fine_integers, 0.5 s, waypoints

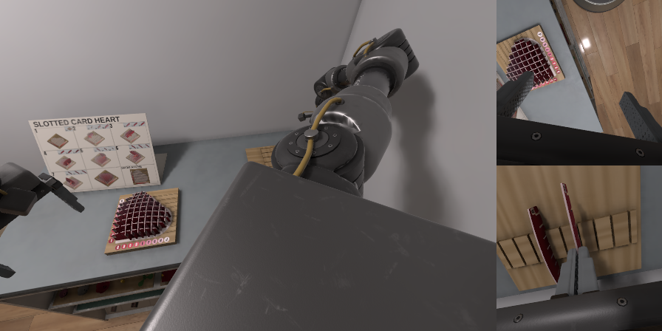R 94 -811 107, 0 0 -100, 56 -83 0, 1. L 454 -56 394, 0 0 -100, 0 100 0, 110. Base. Head -66 49. Camera 82 -72 732, 27 -60 -75, -91 -41 0
9404,-81083,10737,29987,9222,-2,130,45368,-5637,39376,4,-31405,-26,11000,0,0,0,-11437,8548

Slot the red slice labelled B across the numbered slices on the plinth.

15296,-77064,15851,30003,9224,-3,0,45401,-5603,39378,5,-31407,-11,11000,8,-4,-2,-11433,8546
